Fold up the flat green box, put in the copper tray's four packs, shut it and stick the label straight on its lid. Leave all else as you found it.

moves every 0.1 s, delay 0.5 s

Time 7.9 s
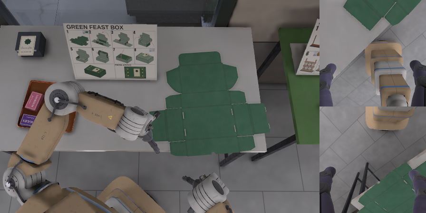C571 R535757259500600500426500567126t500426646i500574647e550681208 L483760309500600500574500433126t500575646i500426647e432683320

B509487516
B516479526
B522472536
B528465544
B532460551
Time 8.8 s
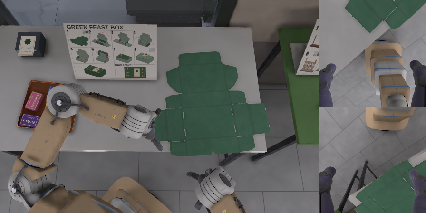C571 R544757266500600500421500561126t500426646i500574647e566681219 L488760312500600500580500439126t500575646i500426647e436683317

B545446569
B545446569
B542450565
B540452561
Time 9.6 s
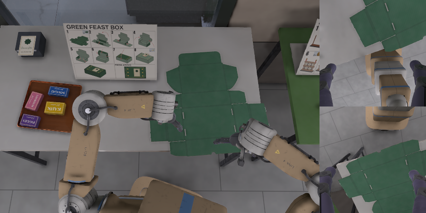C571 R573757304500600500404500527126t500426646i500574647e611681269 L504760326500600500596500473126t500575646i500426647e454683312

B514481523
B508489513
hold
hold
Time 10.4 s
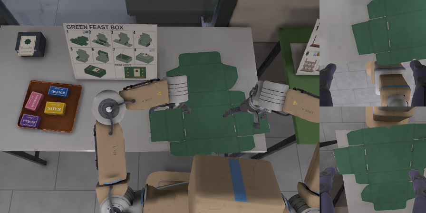C571 R582757331500600500400500505126t500426646i500574647e625681301 L510760337500600500600500495126t500575646i500426647e462683312

hold
hold
hold
hold
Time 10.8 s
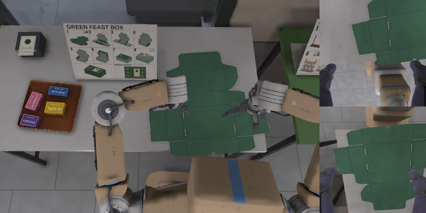C571 R582756330500600500400500506126t500426646i500574647e625681300 L509760337500600500600500495126t500575646i500426647e463683312

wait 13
R501502498501494500500t500510500i500490500e500498499 L500505502501500499500t500489500i500511500e500501501
R503507497502486500500t500512500i500488500e503494495 L501514507503499498500t500488500i500512500e499502501
R507513496503474499500t500511500i500489500e507494494 L502528515505498497500t500489500i500511500e499507504
R510518494504464499500t500508499i500490499 L503539521506498495500t500493499i500510499e498518509
R510521494505457499500t500506500i500489500 L504546526508497494500t500494500i500511500
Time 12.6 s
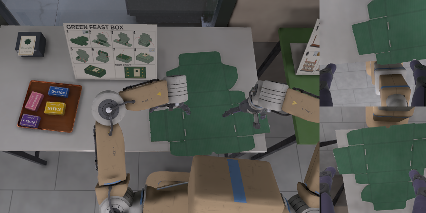C571 R582756330500600500400500506126t500426646i500574647e625681300 L510760337500600500600500495126t500575646i500426647e463683312

R511522495506453500500t500505500i500489500 L505550528509497493500t500495500i500511500
R511521495506453500500t500506500i500495500 L505549527509497493500t500494500i500505500
R512523494506452499500t500507500i500496500 L504551528509497493500t500493500i500505500
R511522494506453498500t500508500i500496500e519513498 L504548527509497494500t500492500i500504500
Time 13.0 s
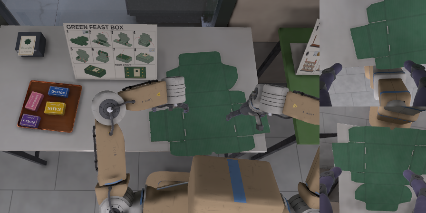C571 R584761330501600503402501478106t500438646i500561647e629679298 L510769342503600504600497496106t500562646i500439647e462686314

R511523494506453498500t500499500i500494500e519511496 L504544524508497494500t500501500i500506500
R512524494507453498500t500509500i500479498 L503533518507497495500t500491500i500521498
R513525494507453497500t500502500i500499500 L501521511505498497500t500498500i500501500
R513525493508454496500t500503500 L500509505t500497500
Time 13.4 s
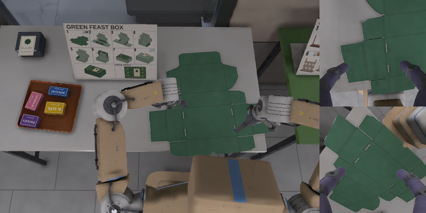C571 R588771328496599511438506422088t500446646i500550647e638684297 L513790354512598516599488500088t500554646i500450647e461702319

R513526493509453495500
R513526494511452494500e515519496
R512526494511452494500e519524494
R512524494511454494500e522530491
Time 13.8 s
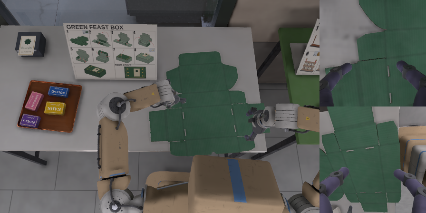C571 R593782326490598515502516401068t500454646i500538646e646690296 L515807364518595525598481503067t500547646i500463646e461714321

R512524494511455494500e522530488
R512524495511457493500e520529487
R511523495510459494500e518528486
R508516496507469496500e514523488
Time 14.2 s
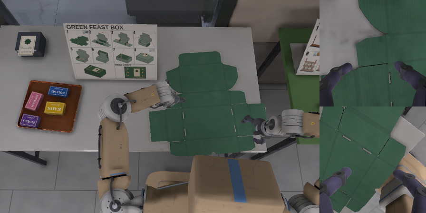C571 R599793324486597520566525429075t500454646i500545647e654699293 L515808365518595527598481502075t500547646i500455647e461714321

R505510497505480497500
R502504498503490499500
hold
hold
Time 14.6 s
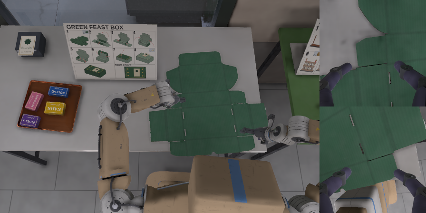C571 R604804322480595523596523486075t500454646i500546647e663711288 L515808365518595527598481502075t500547646i500455647e461714321

hold
hold
hold
R498497499 L499498498
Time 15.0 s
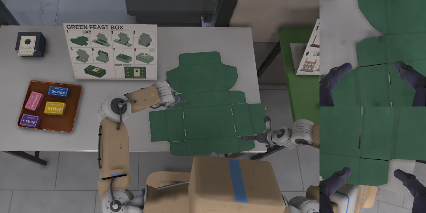C571 R606809321477594524597520513076t500454646i500546647e666715285 L515808365518595527598481502075t500547646i500455647e461714321

L499497498
R498497499
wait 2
R498509500 L501509497
R496518501 L502519495
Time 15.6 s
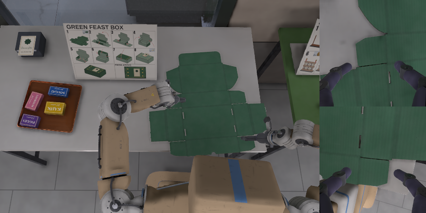C571 R606808321477594524597521513076t500454646i500546647e665715285 L515808365518595527598481502075t500547646i500455647e461714321

R496521502 L503522494
R496517502 L502517495
R497512501 L501512497
R498508501 L500509497
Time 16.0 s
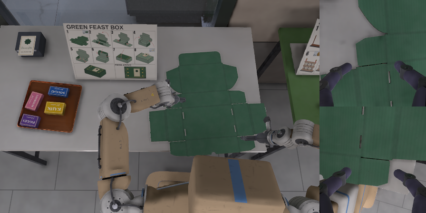C571 R606809321477594524597521513076t500454646i500546647e665715285 L515809364518595527598481502075t500547646i500455647e462715321

R498504499 L500504498
R498500499
hold
L499500499500500499500
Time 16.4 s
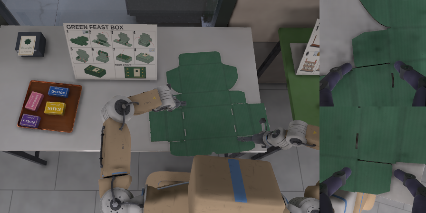C571 R604818323477594523597521513076t500454646i500546647e663721288 L516818363518595527598481503075t500547646i500455647e464721321

R499499499500500500500
Li500499500
R498499500 L500500498
R495499503 L503500495
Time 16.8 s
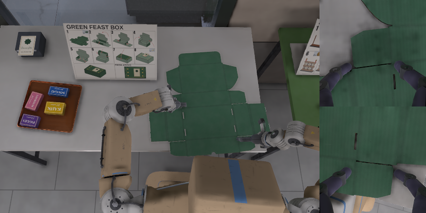C571 R604819323477594524597520513076t500454646i500546646e662721289 L517819363518595527598481502076t500547646i500454646e464721321

R491499505 L505500492500501499500
R485499499500502500500 L498500494500502499500i500500501
R480499492500503500500 L489500497500503499500
R476499487500504501500 L483500499500504499500
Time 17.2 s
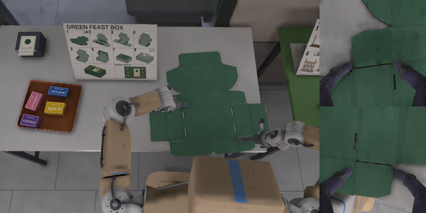C571 R604819323478595524597520513076t500454646i500546646e662721289 L517819363518595527598481502076t500547646i500454646e464722321

R473500485500505501500 L481500500500505500500
R472500485500505501500i500495501 L480500500500505500500i500496501
R473500486500505501500i500494501 L481499500500505499500
R474499486499505501500i500493501e475502518 L481499500499505499500i500495500
